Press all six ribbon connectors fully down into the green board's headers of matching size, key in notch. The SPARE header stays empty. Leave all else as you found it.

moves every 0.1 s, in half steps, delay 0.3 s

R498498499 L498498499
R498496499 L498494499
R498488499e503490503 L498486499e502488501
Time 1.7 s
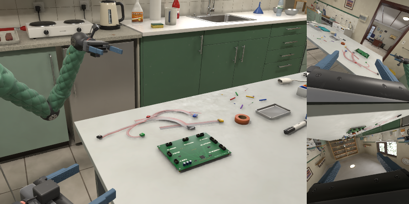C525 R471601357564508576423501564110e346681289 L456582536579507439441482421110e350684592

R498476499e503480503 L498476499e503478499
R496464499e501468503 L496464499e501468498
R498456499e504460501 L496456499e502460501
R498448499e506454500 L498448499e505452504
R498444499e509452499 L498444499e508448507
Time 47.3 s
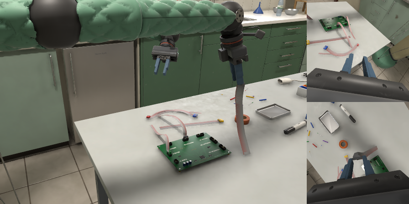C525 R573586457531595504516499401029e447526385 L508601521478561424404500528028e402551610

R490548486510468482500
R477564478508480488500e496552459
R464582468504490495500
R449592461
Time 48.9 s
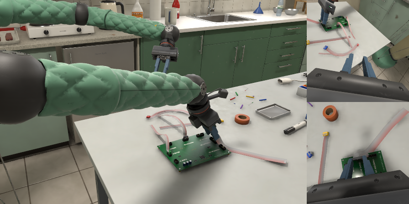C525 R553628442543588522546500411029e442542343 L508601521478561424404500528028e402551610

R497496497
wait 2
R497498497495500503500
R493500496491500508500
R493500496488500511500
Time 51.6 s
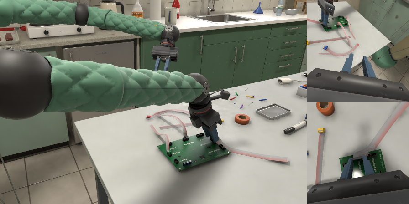C525 R552630441539590518546498411029e443542347 L508601521478561424404500528028e402551610

R492502498503500497500
R494506498499500502500
R494508498
R494510498
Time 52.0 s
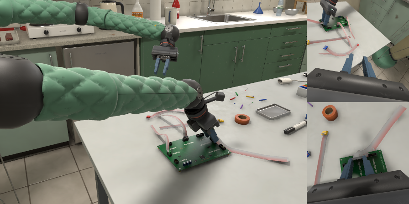C525 R552630441547585523546499411029e441543341 L508601521478561424404500528028e402551610

R494512498
hold
R495514496
hold
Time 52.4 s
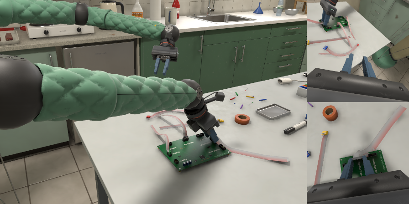C525 R552630441547585523546499411029e441543341 L508601521478561424404500528028e402551610

hold
hold
R494518498
R494520498
R495522496
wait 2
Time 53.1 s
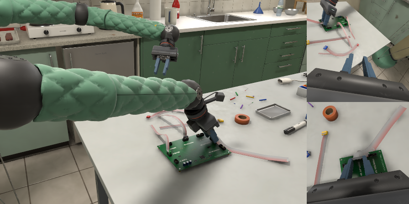C525 R552630441547585523546499411029e441544342 L508601521478561424404500528028e402551610

hold
R495512496
R495506496
R494504498
R494502498499500504510
R494500498499500502508
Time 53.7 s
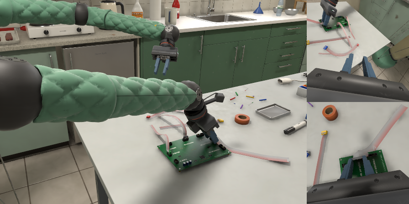C525 R552631441548585523546499411029e441544342 L508601521478561424404500528028e403551610

hold
hold
R496492499
R496476499
